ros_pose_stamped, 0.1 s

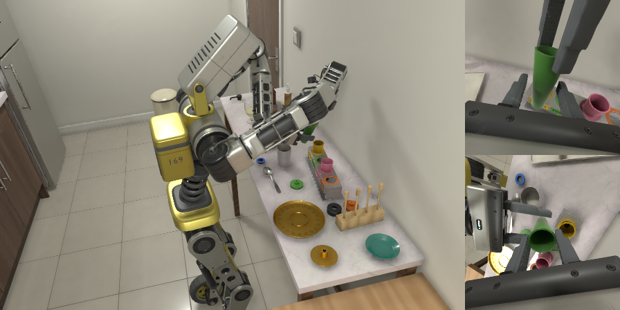R 465 22 208, -31 12 -94, 84 51 -21, 42. L 447 29 157, 90 12 -41, 7 -99 -14, 50. Base. Camera -114 -1050 923, 19 79 -58, 95 -29 -8
right_pose: {position: {x: 0.4653, y: 0.0219, z: 0.2080}, orientation: {x: -0.496, y: -0.852, z: 0.028, w: 0.167}}
right_gripper: {position: 0.0420}
left_pose: {position: {x: 0.4474, y: 0.0287, z: 0.1574}, orientation: {x: -0.839, y: 0.009, z: -0.538, w: 0.078}}
left_gripper: {position: 0.0497}
base: {forward: 0.0000, left: 0.0000, turn_left: 0.000}

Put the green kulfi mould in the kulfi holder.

right_pose: {position: {x: 0.4652, y: 0.0220, z: 0.2079}, orientation: {x: -0.496, y: -0.852, z: 0.028, w: 0.167}}
right_gripper: {position: 0.0382}
left_pose: {position: {x: 0.4374, y: 0.0272, z: 0.1619}, orientation: {x: -0.839, y: 0.009, z: -0.538, w: 0.078}}
